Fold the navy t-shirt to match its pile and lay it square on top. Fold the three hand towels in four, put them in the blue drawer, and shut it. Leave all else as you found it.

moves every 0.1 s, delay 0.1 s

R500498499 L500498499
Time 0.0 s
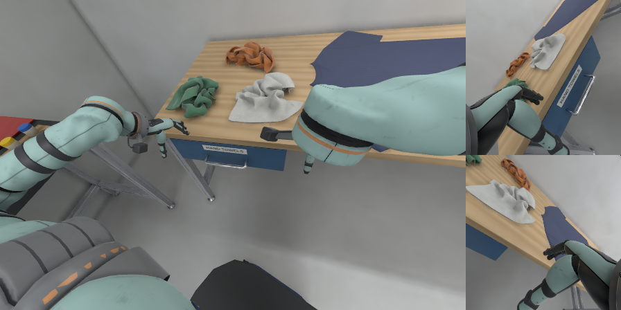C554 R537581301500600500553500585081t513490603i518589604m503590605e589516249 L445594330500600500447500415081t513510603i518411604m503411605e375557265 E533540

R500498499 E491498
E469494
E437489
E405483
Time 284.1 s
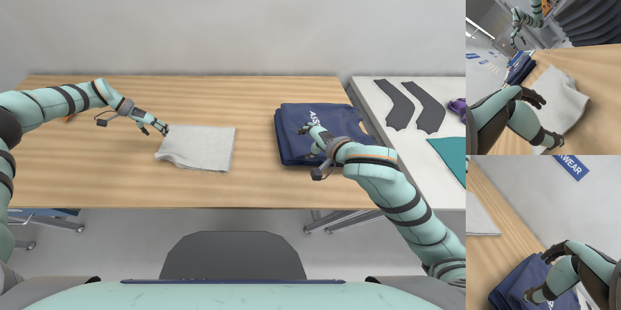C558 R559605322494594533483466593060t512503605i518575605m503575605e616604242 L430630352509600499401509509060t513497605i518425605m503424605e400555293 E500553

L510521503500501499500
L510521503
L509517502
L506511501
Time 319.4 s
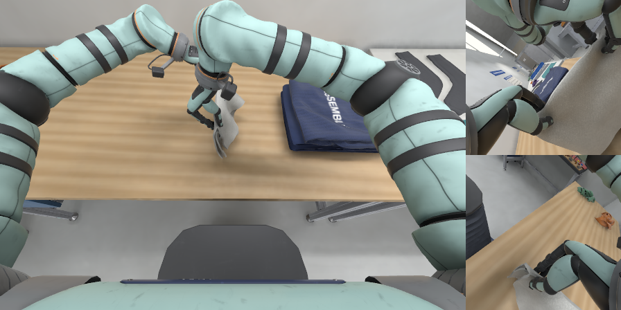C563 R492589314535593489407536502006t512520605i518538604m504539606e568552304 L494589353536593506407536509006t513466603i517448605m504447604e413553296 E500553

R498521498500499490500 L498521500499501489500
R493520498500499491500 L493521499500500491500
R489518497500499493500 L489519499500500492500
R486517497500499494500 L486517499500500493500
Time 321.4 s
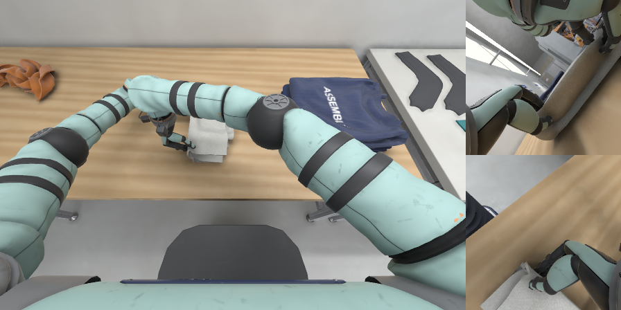C563 R469619314567574489426567498006t512519605i518538604m504539605e522558291 L471619353567574503426567510006t513465602i517447605m504447605e415578289 E500553

hold
R502499498 L502498498
R503498498 L504498498 B500502500
R505498497 L505498499 B500504500
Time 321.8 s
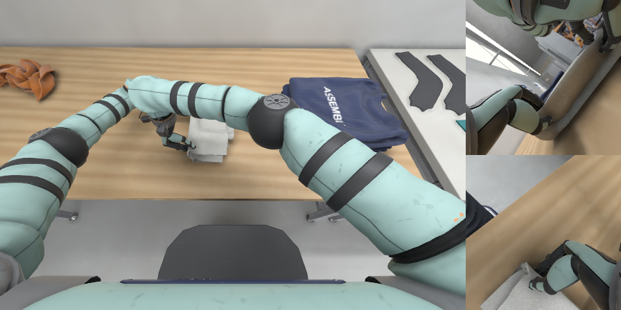C563 R469619314566574490425567498006t512519605i518538604m504539605e523558291 L471619353567574503426567510006t513465602i517447605m504447605e415578289 E500553

R506499497 L506498499 B500506500
R508499498 L508498498 B500507500
R509499498 L509498498 B501509499
R511499497 L511498498 B501510499
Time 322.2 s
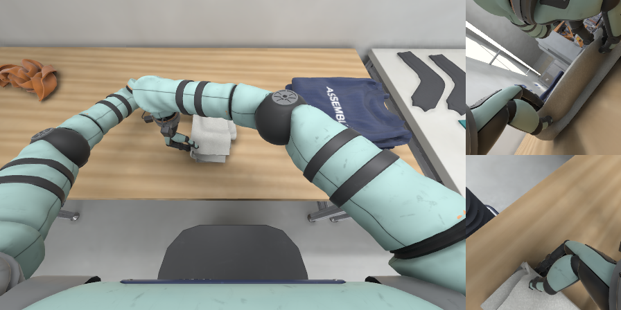C563 R472619314566574490425567498006t512519605i518538604m504539605e527558293 L474619353567574503426567510006t513465602i517447605m504447605e416578289 E500553

R512499498 L512498499 B500511500
R513498498 L513498499 B500512500
R514498497 L514497498 B500514499
R515499497 L515498498 B500515499
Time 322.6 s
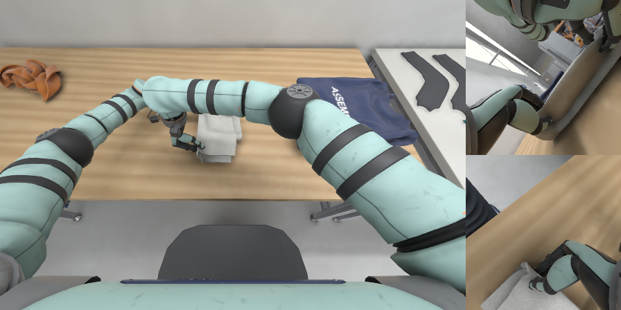C563 R477619313566574490425566498006t512519605i518538604m504539605e533558296 L479619353567574503426566510006t513465602i517447605m504447605e417579290 E500553

R515499498 L516498498 B500515500
R516498498 L517498499 B501515500
R517498498 L517498499 B501516499
R518499498 L517498499 B500516499
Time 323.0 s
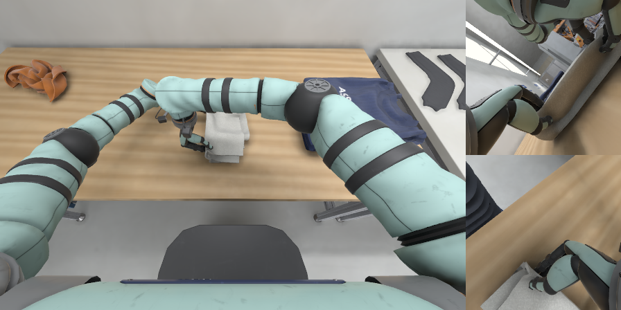C563 R484619313566574490425566498006t512519605i518538604m504539605e541558299 L486619353567574503426567510006t513465602i517447605m504447605e420580290 E500553

R517499498 L516498498 B500516499
R516498497 L517497497 B500516500
R516499497 L517498498 B500516500
R516499498 L516499499 B501515499
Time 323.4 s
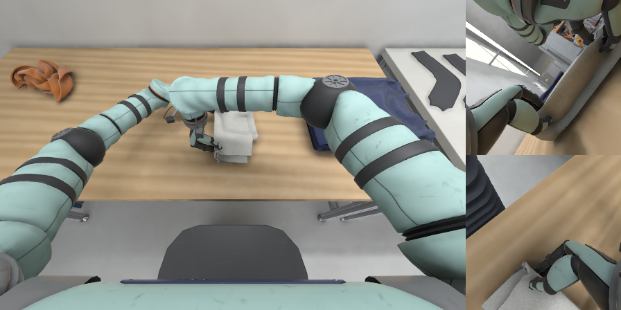C563 R491619313566574490425566498006t512519605i518538604m504539605e548558302 L493619352567574503426567510006t513465602i517447605m504447605e423581291 E500553

R516499499 L515499499 B501515499
R515499499 L515498499 B500514500
R513498498 L513498499 B500513500
R512498497 L512498498 B500512499
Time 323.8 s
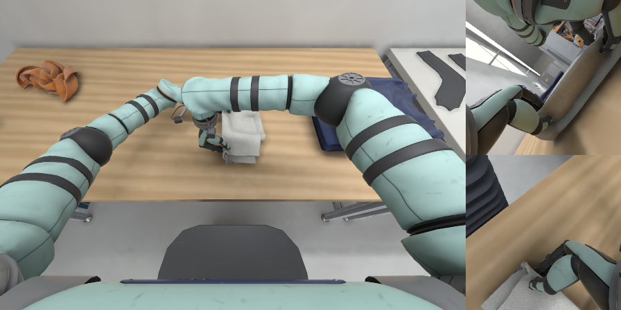C563 R497619313566574490425566498006t512519605i518538604m504539605e555557302 L499619352567574503426567510006t513465602i517447605m504447605e426581292 E500553

R511499498 L511498498 B500511499
R510499498 L510498499500499500500 B500509500
R509499498 L509498499 B500508500
R508499498 L508498499 B500507500
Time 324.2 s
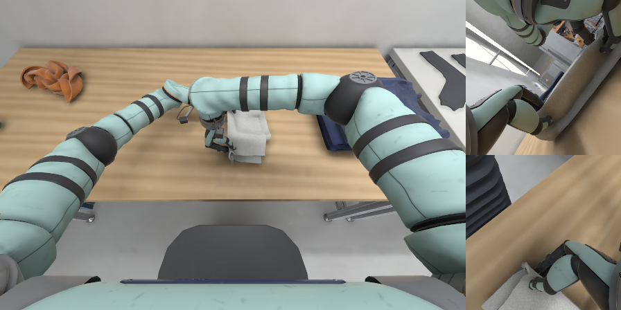C563 R501619313566574490425567498006t512519605i518538604m504539605e560557303 L503619352567574503426567510006t513465602i517447605m504447605e428582292 E500553

R505498498 L506498499 B500505500
R504498499 B500503500
L502499499
hold
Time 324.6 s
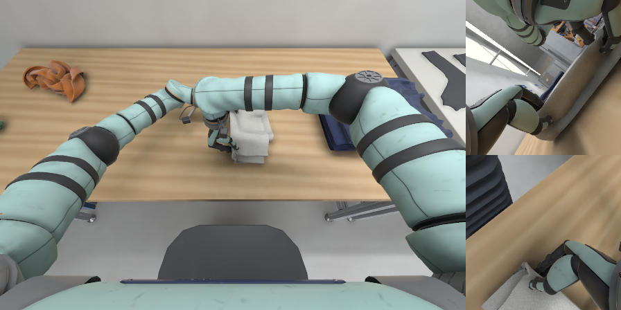C563 R503619313566574490425567498006t512519605i518538604m504539605e561557303 L505619352567574503426567509006t513465602i517447605m504447605e429582293 E500553

R501499498
L501498499
hold
L500498499
hold
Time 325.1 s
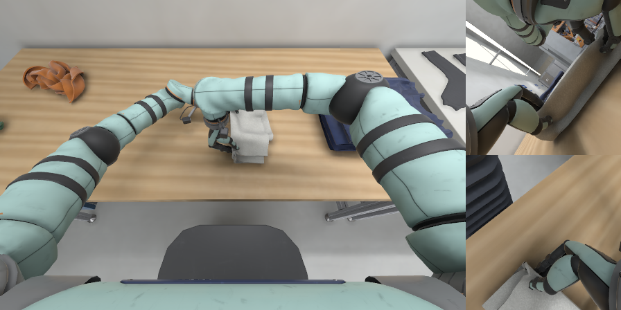C563 R503619313566574490425567498006t512519605i518538604m504539605e561557303 L505619352567574503426567510006t513465602i517447605m504447605e429582293 E500553

hold
R496500499 L496500498
R492502498 L492501498
R490502498 L490502499
R489502498 L489502499
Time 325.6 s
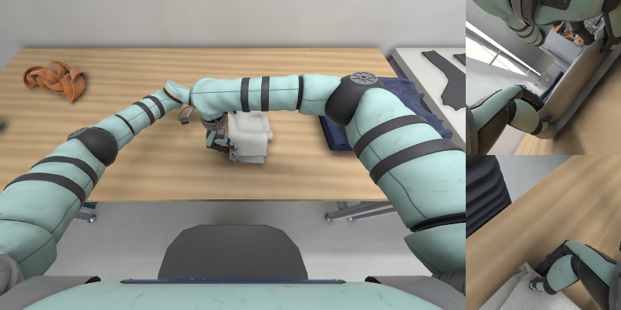C563 R501620313566574489425567498006t512519605i518538604m504539605e559557303 L503620352567574503426567510006t513466602i517447605m504447605e427582292 E500553

R489503498501499500500 L489502499
R490503497 L490502499
R494501498 L494501499
L498500499
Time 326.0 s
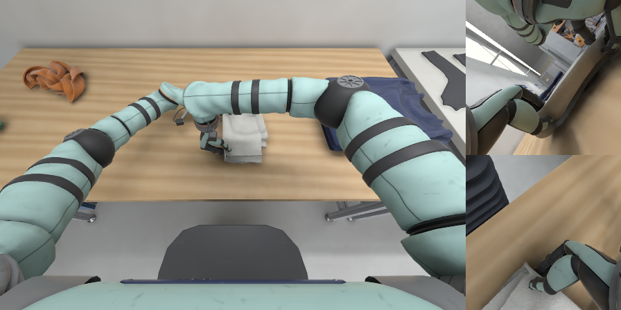C563 R497621312567574490426567498006t512520605i518538604m504539605e555559303 L499621352567574503426567509006t513466602i517447605m504447605e426582292 E500553

hold
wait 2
Rm501492496
Rt502522494i499495497m500499498 Lt501492497i500509497m499503499
Rt501508498i500511502m500512500 L500498499t500506501i500499499m499496500
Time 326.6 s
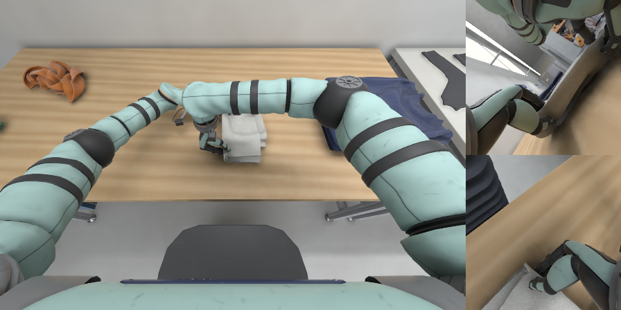C563 R496621312567574491426567498006t512520605i518538604m503539605e554559303 L498621352567574503426567509006t513466603i517447605m504447605e426582292 E500553

Rt501497499i501521502m501521501 Lt499517502i500491500m500491501
Rt501495499i500522500m501521500 Lt499518502i500490500m500490501
Rt501492499i499520498m501517499 Lt498517500i500490500
Rt500496500i499510499m501507499 Lt500507500i500496500m500497500
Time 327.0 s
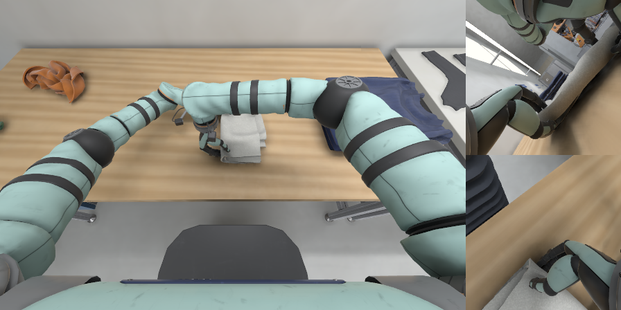C563 R496621312567574491426567498024t512519604i519555606m503557606e554559302 L498621352567574504426567509026t513478604i517440605m504440605e426582292 E500553

Ri499503500m500502500 Lt500502500
Lt500499500i500501500
R500498499i500498500 L500498498
R499498499i500499500m500499500 L499498498t500499500
R499498499
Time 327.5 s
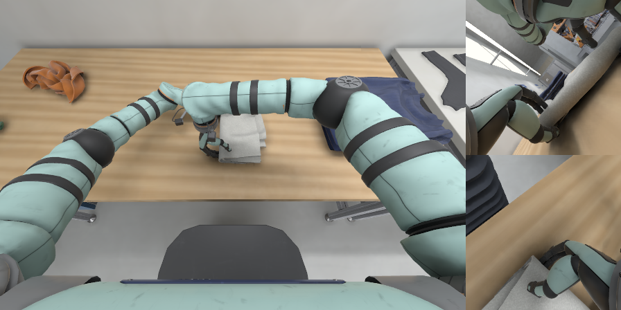C563 R496621312567574491426567498036t512515604i518564605m503564605e554559302 L498621352567574503426567509036t513485604i517436605m504437605e426582292 E500553

L499498499
R500498499 L499497499
R499498499
L500498498
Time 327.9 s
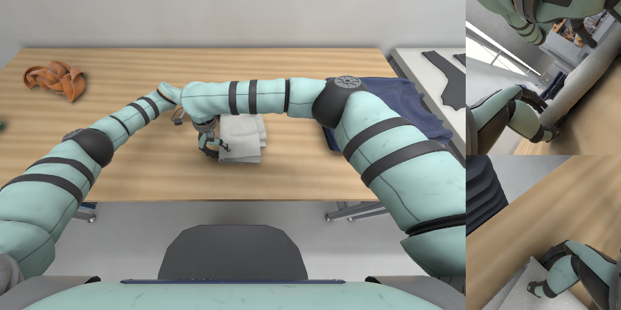C563 R496621312567574491426567498036t512515604i518563605m504563605e553559302 L497621352567574503426567510036t513485604i517436605m504437605e425582292 E500553

R500498499 L500498498
hold
hold
hold
Le506506498
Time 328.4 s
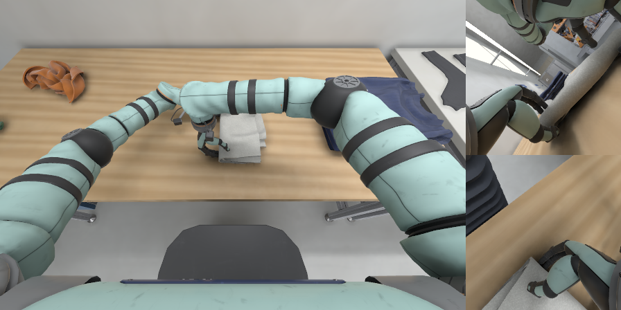C563 R495621312567574491426567498036t512515604i518563605m504563605e553558302 L497621352567574503426567509036t513485604i517436605m504437605e425582291 E500553

Le510514495
Le513516494
Le514515494
Le516514494
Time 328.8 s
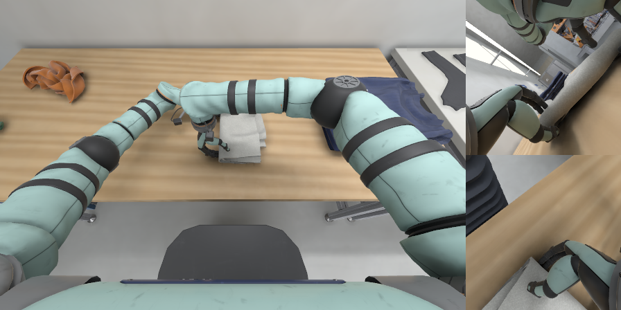C563 R495621312567574491426567498036t512515604i518563605m504563605e553559302 L497621352567574503426567510035t513485604i517436605m504437605e428587289 E500553

Le517513495
Le518511496
R499498499500500501500 L499498498499500501500e517508497
R493496499502500503500 L493497498498500502500e507502500
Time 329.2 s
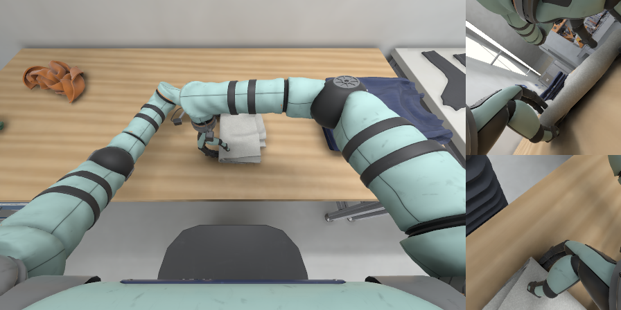C563 R495621312567574491426567498036t512515604i518563605m504563605e553559302 L497621352567574503426567509035t513485604i517436605m504437605e434593286 E500553

R487494498504500505500 L486495499497500504500
R484490498506501508500 L477491499495499506500
R487486498507503510500 L473487498494498507500
R497481497506505513500 L475483496496495508500
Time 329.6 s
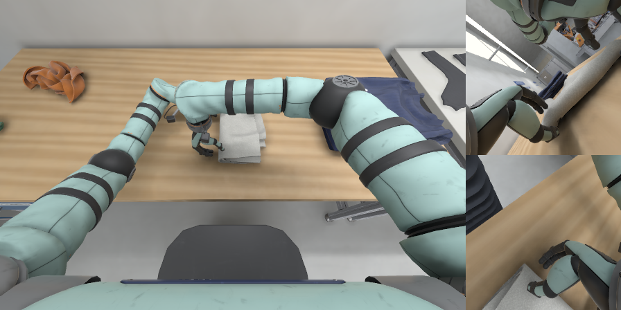C563 R490619312561579494421561502036t512515604i518563605m504563605e552558302 L490619352563578500423563505035t513485604i517436605m504437605e432594285 E500553

R506476496504506515500 L478479493499493508500
R513472494502507515500 L481475490499492508500
R515469493502508515500 L483473489499492508500
R517469494502508515500 L483472488500492508500e481501490
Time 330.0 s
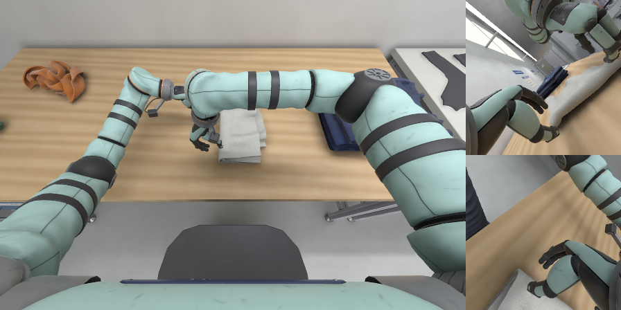C563 R490610311542591496410542513036t512515604i518563605m504563605e565556304 L480611350553585502415553495035t513485604i517436605m504437605e421595280 E500553

R518472495502508514500 L483473486499492507500e483500490
R519476497502509513500 L482476486498491506500
R521478498503511511500 L481478485498489505500
R523480499504513509500 L481479484498487504500
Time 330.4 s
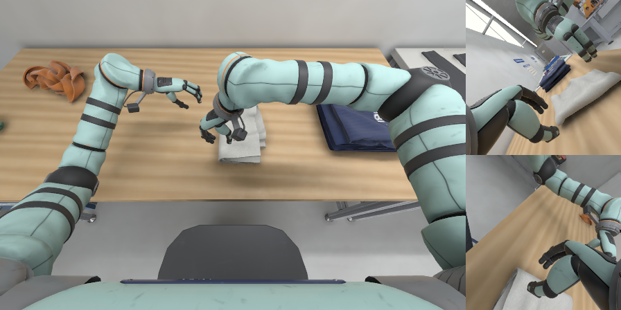C563 R497598309520598496406521527036t512515604i518563605m504563605e583554301 L471600345542590508411543482035t513485604i517436605m504437605e411595275 E500553

R525481499505514508500 L481479483498487504500
R528482499505514508500e535499484 L481481482498487504500
R530483499505513508500 L482482481498486503500
R532485499505513508500 L483483480498487503500
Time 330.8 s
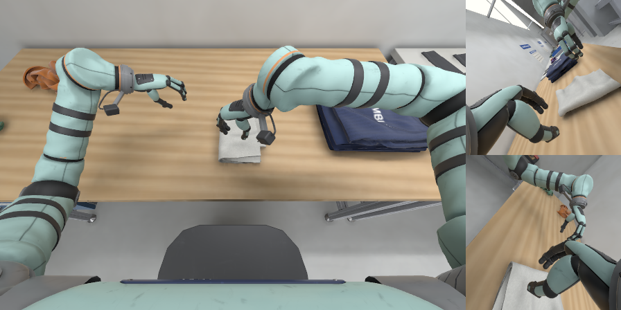C563 R507590309506600501412505547036t512515604i518563605m504563605e599552295 L462592338534593513414536463035t513485604i517436605m504437605e403595268 E500553

R533486500504513507500 L483484479498488503500
R533488500504512507500 L484485479498488503500
R533489500504512507500 L484486479498488503500
R534491500504511506500 L485488479498489503500
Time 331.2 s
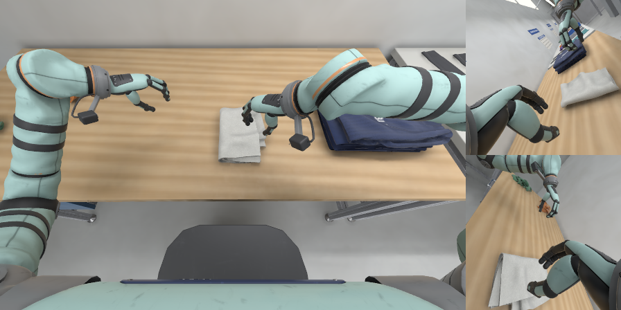C563 R521584310494600508423491563036t512515604i518563605m504563605e615550284 L454585329526595517422531445035t513485604i517436605m504437605e395594260 E500553

R532492500504510505500 L486489480498490503500
R526494500503508504500e522497471 L489491484498492503500
R518496500502506503500e513507480 L493494489499495502500
R509498500e507508490 L497497495
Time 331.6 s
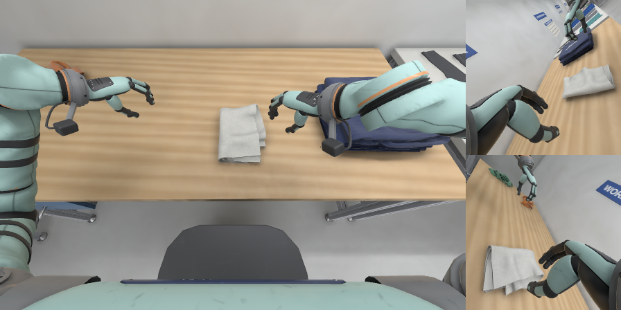C563 R534581311488598515434481573036t512515604i518563605m504563605e627548270 L447581322519596518431527433035t513485604i517436605m504437605e390592254 E500553

R502499500
R500499500500500500500 L499499500500500500500
hold
L500498498
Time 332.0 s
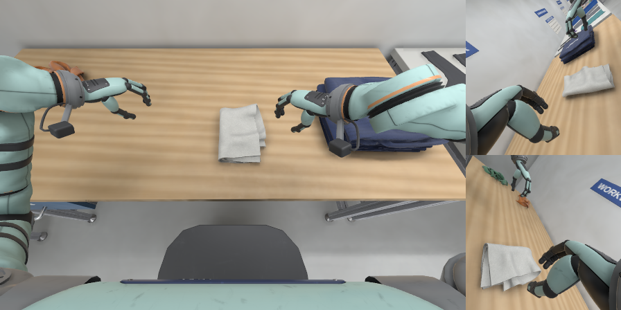C563 R537580311487598516437479575036t512515604i518563605m504563605e629549267 L447581320518597518432526432035t513485604i517436605m504437605e389591253 E500553

hold
hold
L500499500
L499499500
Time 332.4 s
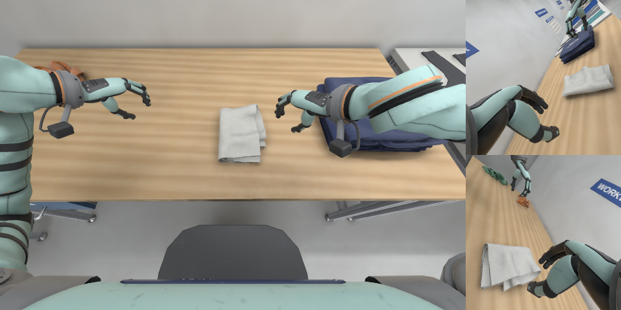C563 R537580311487598516437479575036t512515604i518563605m504563605e629549267 L446580320518597518432526432035t513485604i517436605m504437605e389591253 E500553

hold
hold
hold
R500496498 L500495499
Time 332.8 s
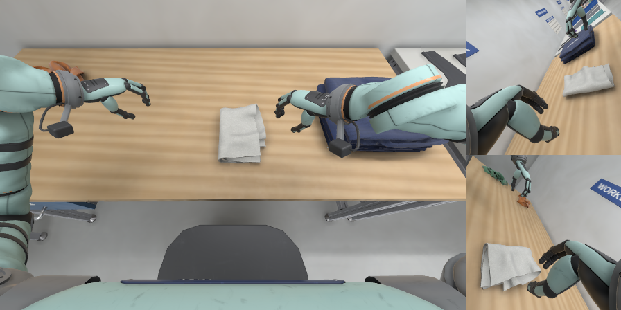C563 R537580311487598516437479575036t512515604i518563605m504563605e629549267 L446580320518597518432526432035t513485604i517436605m504437605e389591253 E500553

R500489498e499491498 L500489498e501490500
R500481498501500500500e499482496 L500481498e501481497
R500475498e498476495 L500475498501500500500e500473496
R500472498e498475496 L501472497e499471498
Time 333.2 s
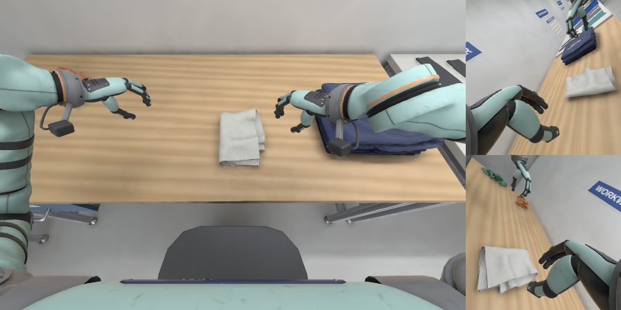C562 R537580313487598517437479574036t512515604i518563605m504563605e629550268 L446580323518597519432526432035t513485604i517436605m504437605e389592255 E500553

R500474499e498476496 L501474498e499472499
R500479500e498480496 L500479500e500476498
R500482500e498482496 L500481501e501478497
R500480499e498480496 L500479500e501476497
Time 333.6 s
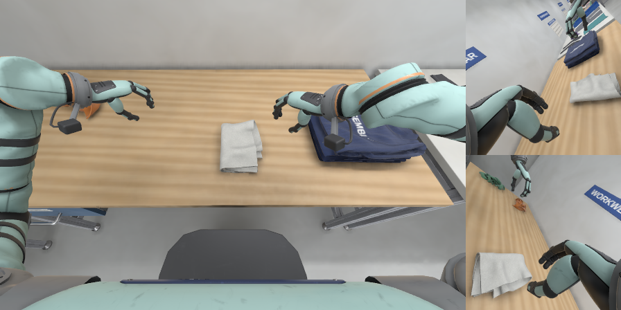C559 R537580319487598517437479574036t512515604i518563605m504563605e628550272 L446580328518596519432526432035t513485604i517436605m504437605e388591260 E500553

R501477499e498478496 L500478499e500475497
R501479499e498480497 L500479498e500477497
R500482499e498482498 L500481499e500478497
R500486500e498485498 L500487500499500500500e501480496
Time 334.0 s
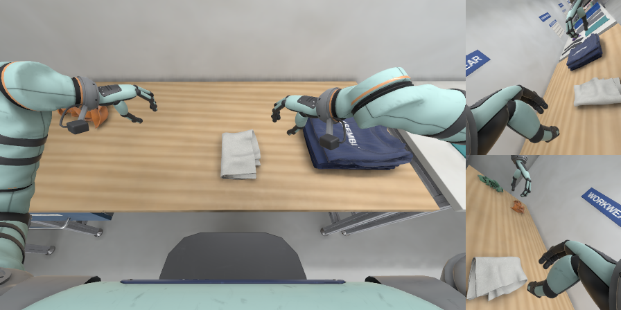C557 R537582323487598517437479574036t512515604i518563605m504563605e628551274 L446582332518596519432526432035t513485604i517436605m504437605e388591263 E500553

Re499491498 L500493500e501487496
R500498499499500500500 Le500495498
R500499499
hold
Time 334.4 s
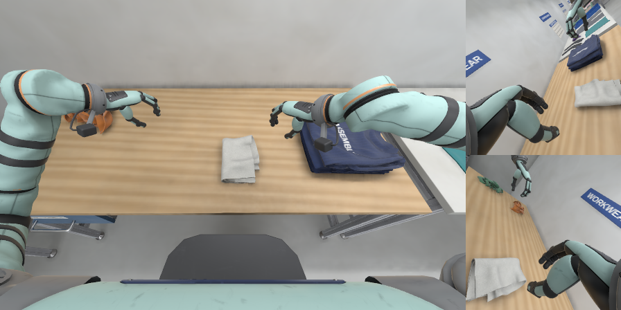C556 R537585325487598516437479575036t512515604i518563605m504563605e627552276 L446585335518597518432526432035t513485604i517436605m504437605e388590263 E500553

L500498499
hold
B500502500
B500507500
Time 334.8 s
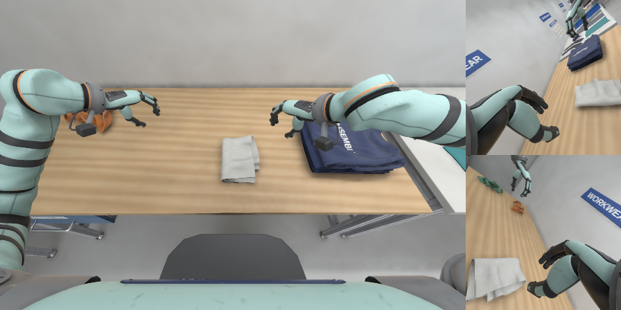C557 R537585325487598516437479575036t512515604i518563605m504563605e627552275 L446585334518597518432526432035t513485604i517436605m504437605e388590262 E500553

B500514500
B499520500
R495498499 B499526500
B499533500
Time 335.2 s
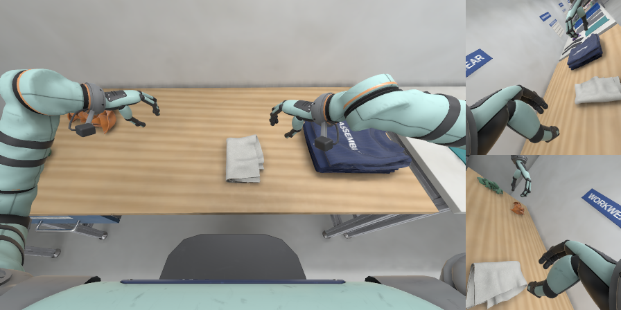C557 R536585325486598516437479575036t512515604i518563605m504563605e627552275 L446585334518597518432526432035t513485604i517436605m504437605e388590262 E500553

B499539500
B499543500
B498548501
B498553501
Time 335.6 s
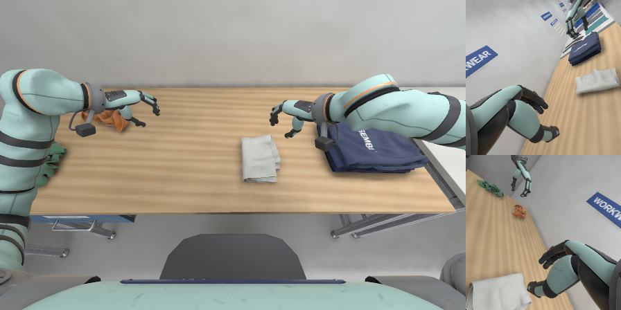C557 R537585325487598516437479574036t512515604i518563605m504563605e629552275 L446585334518597518432526432035t513485604i517436605m504437605e390590263 E500553

B499558500
B498562500
B498564500
B498567500
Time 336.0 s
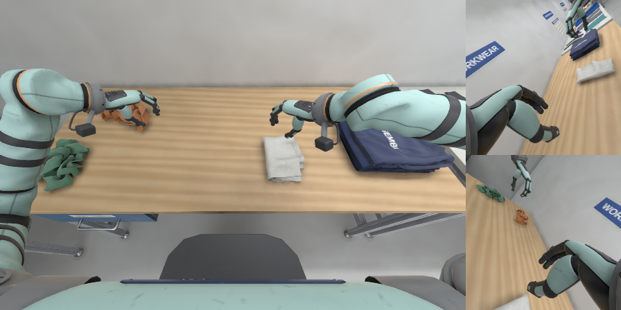C557 R537585325487598516437479575036t512515604i518563605m504563605e630552275 L446585334518597518432526432035t513485604i517436605m504437605e391590262 E500553

L500498499 B498569501
B498570501
B498571500
B498572500
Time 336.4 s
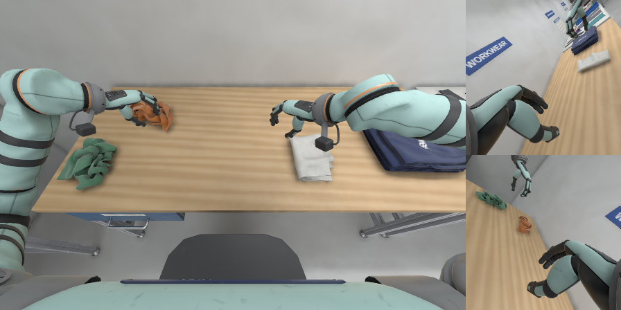C557 R537585325487598516437479575036t512515604i518563605m504563605e631552275 L446585335518597518432526432035t513485604i517436605m504437605e392590263 E500553

B498572500
B498571500
B498569501
B498567501
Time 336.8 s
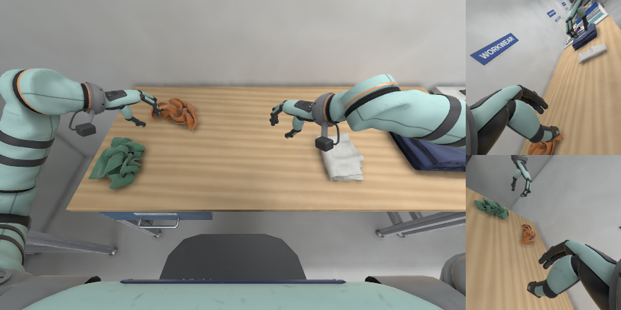C557 R537585325487598516437479575036t512515604i518563605m504563605e631552275 L446585335518597518432526432035t513485604i517436605m504437605e392590263 E500553

B498565500
B498561500
B498557500
B499553500
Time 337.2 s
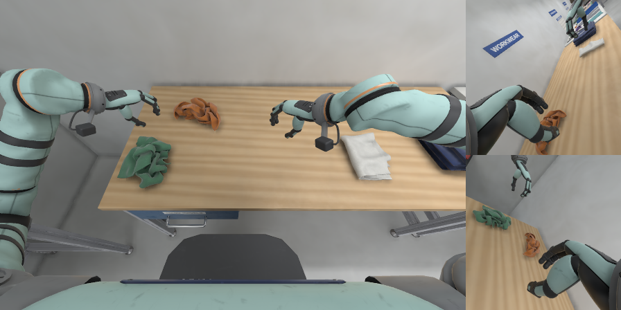C557 R537585325487598516437480575036t512515604i518563605m504563605e631552275 L446585335519597518432526432035t513485604i517436605m504437605e392590263 E500553

B499549500
B499544500
B499539501
B499533501
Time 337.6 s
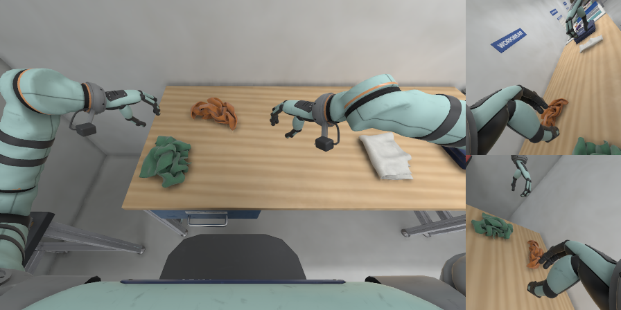C557 R537585325487598516437480575036t512515604i518563605m504563605e630552275 L447585335519597518432526432035t513485604i517436605m504437605e391590263 E500553

B499526500
B499520500
B499514500
B500508500
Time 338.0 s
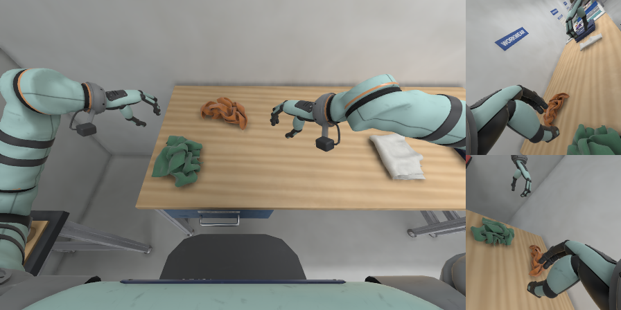C557 R537585325487598516437480575036t512515604i518563605m504563605e629552275 L447585335519597518432526432035t513485604i517436605m504437605e390590263 E500553

hold
hold
hold
hold
